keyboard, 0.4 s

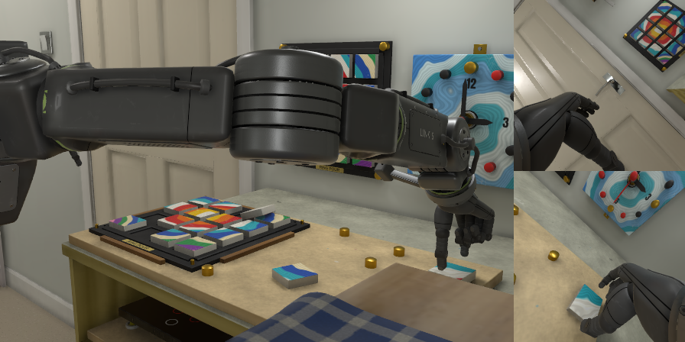R 283 289 753, 0 100 0, 71 0 70, 38, tips 12 5 104, 13 74 105, 6 37 62, -8 34 55, -18 33 50. L -403 213 1304, 48 71 52, -48 71 -52, 81, tips 13 10 103, 18 -89 104, 3 -90 105, -11 -90 102, -24 -88 86. Base. Camera 344, 0 21 98, 100 1 0

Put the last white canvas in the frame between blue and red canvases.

R> d1 f13 w2
